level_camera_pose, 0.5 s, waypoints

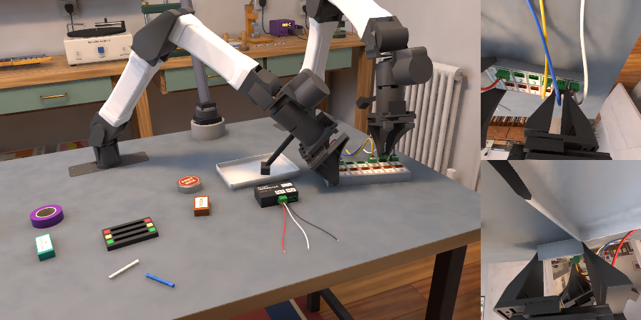R 178 415 827, 73 68 5, -6 -1 100, 70. L 305 383 859, 0 95 -30, 100 1 3, 14. Camera 431, -2 41 91, 100 5 0
R544604457573568505494499600070 L576596465500595470600501503014

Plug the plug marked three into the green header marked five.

R544604457573568505494499600060 L576596464502597475600499503004
